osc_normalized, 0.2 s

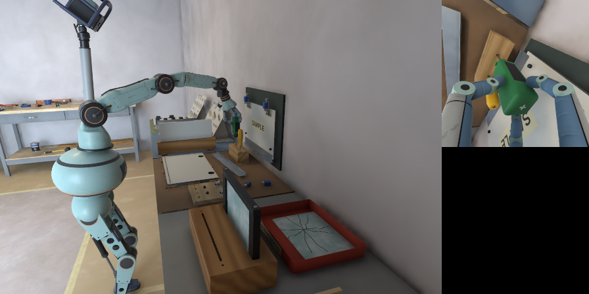R 769 177 1030, 39 -1 -92, 92 -5 39, 43, tips 0 -27 145, 23 15 146, -28 19 146. Base. Camera 253 -1361 1374, 25 92 -30, 96 -27 -2

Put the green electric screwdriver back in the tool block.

[0.011, 0.000, -0.106, 0.000, 0.000, 0.000, 0.60, 0.000, 0.000, 0.000, 0.000, 0.000, 0.000, 0.000, 0.000, 0.000, 0.000, 0.000, 0.000]
